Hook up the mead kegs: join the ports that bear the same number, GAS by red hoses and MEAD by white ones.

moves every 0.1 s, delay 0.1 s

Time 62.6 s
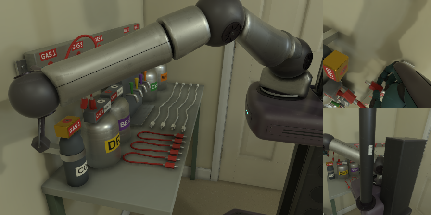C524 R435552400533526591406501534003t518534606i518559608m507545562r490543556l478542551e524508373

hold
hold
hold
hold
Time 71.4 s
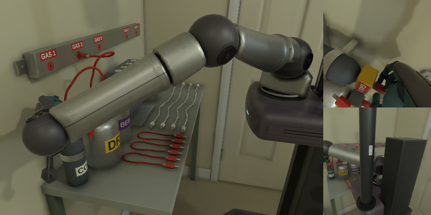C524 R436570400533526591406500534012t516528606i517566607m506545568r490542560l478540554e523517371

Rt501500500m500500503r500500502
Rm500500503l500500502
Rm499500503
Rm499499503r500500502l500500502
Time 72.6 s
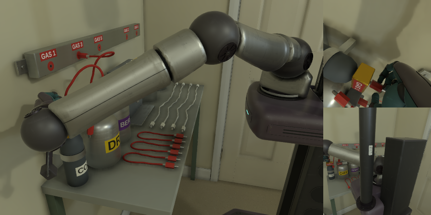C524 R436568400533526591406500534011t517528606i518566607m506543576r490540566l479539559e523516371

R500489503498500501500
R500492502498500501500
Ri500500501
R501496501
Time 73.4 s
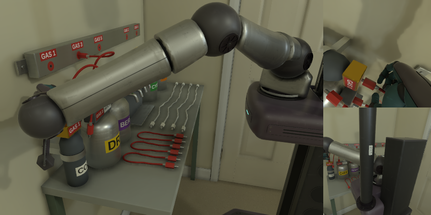C524 R435564401532529590406500534012t517528606i518566608m506543575r490540566l479539560e523512372

Rt500505500i500495500
hold
Ri501494500
Rt500502500i501494500m500501500
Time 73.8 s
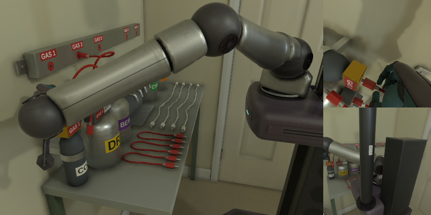C524 R435564401532529590406500534005t517532606i518562608m506543574r490540566l479539560e523512372

Ri501494500
Rt500502500i500494499
Rt500503500i500494499
Rt500503500
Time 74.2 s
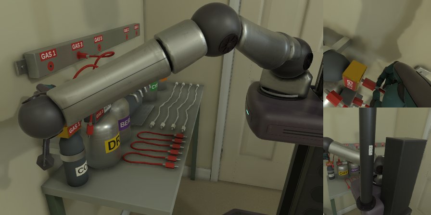C524 R435564401532529590406500534000t517534607i519555608m506544574r490540566l479539560e523512372

Rt501503498i501495497l500500499
Rt502515491i503485490m500500497r500500498l501501498
Rt504525483i506477481r500500497l501500497
Rt504527480i506475479m500500497l501500497
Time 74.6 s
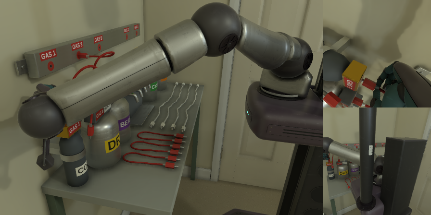C524 R435564401532529590406500534000t518536606i519553607m506544572r490540565l479539558e523512372

Rm500500497r500500497
Rt504525482i506476480m500500497r500500497l500500497
Rm500500497
Rm500500497r500500497l500501498
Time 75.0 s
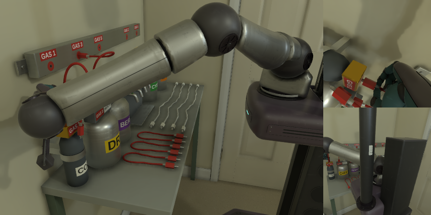C524 R435564401532529590406500534000t518538605i519553607m506544569r491540561l479539555e523512372

Rm500500497l500501498
Rm500500497r499501497l500501498
Rm500500497l500501498
Rm500501498
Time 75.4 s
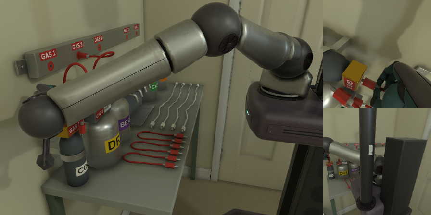C524 R435564401532529590406500534000t518538605i519553607m506544565r490540558l479540552e523512372

Rm500501498r500501499l500501499
R502500501501500500500l500501499
R502501500502500499500r500501499
R502502500503500499500r500502499
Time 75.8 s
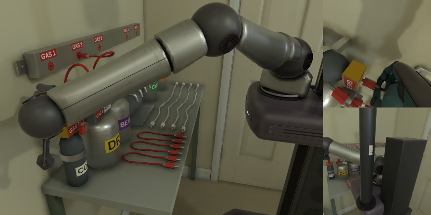C524 R435564401532529590406500534000t518538605i519553607m506545563r490541557l478542551e523512372

R502505500
R503508500i506475480
R504512500501500499500
R504515500
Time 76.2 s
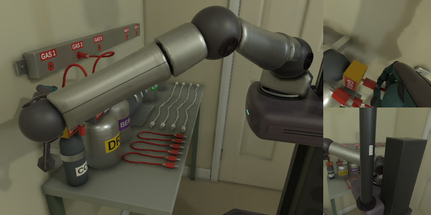C524 R436564401532527591406499534000t518538604i519553607m506545562r490543556l478542551e523514372

R504517500
R503517500
R503517500
hold
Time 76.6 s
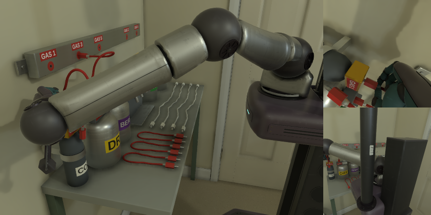C524 R436565401532527591406498534000t516540603i519553607m506545562r490543556l478542551e523515372

Rt505521487i507474478
Rt505520488
hold
hold
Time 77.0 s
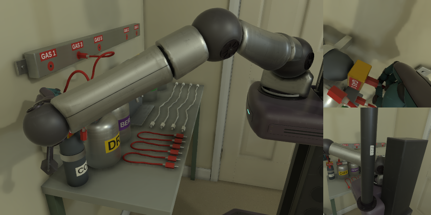C524 R437566402532527591406498534000t517543601i519552608m506545562r490543556l478542551e523515371

hold
R499508498t505517490i506477481
R499505498t504514493i505480485r500501499
R498502498t503510496i504484489m500501499
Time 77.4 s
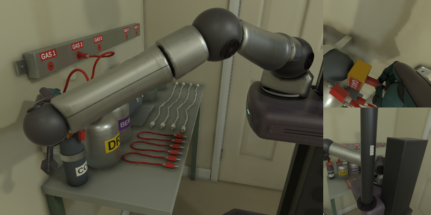C524 R436566401532527591406498534000t517543602i519551608m506545562r490543556l478542551e523515371

R498499498t503507498i503487491
R498497498t502506499i502489492
R499497499t502506498m500500501
R500497498t501506498i502490493r499500500
